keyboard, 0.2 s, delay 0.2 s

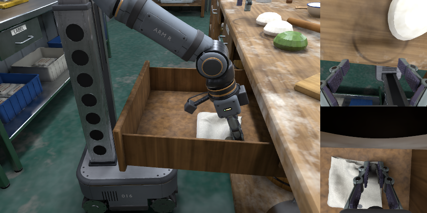R 191 410 489, 38 93 0, -12 5 -99, 19. L 355 225 1128, 0 100 0, 1 0 -100, 106. Camera 1079, -1 54 84, 100 3 0

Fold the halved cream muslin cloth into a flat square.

R> a6 r12 w2 k1 q3 j1 z6
